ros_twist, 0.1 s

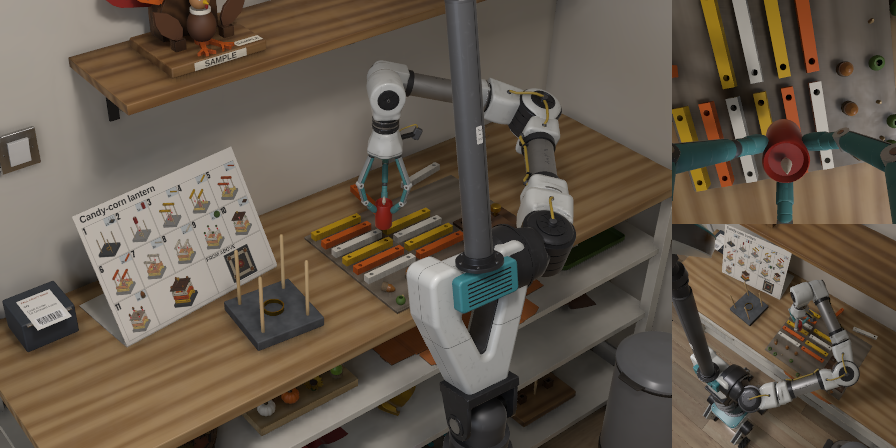R 515 -119 156, 0 -1 -100, -80 60 -1, 33, tips 0 -22 198, 20 12 199, -20 12 199. Base. Camera -1100 1053 1482, 69 -45 -57, -54 -84 0

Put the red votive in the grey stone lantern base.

twist: {linear: {x: -0.056, y: 0.258, z: 0.043}, angular: {x: 0.00, y: 0.00, z: 0.00}}
gripper: {position: 0.019}
thumb: {thumb_x: 0.000, thumb_y: 0.000, thumb_z: 0.000}
index: {index_x: 0.000, index_y: 0.000, index_z: 0.000}
middle: {middle_x: 0.000, middle_y: 0.000, middle_z: 0.000}
cmd_vel: {linear: {x: 0.000, y: 0.000}, angular: {z: 0.00}}
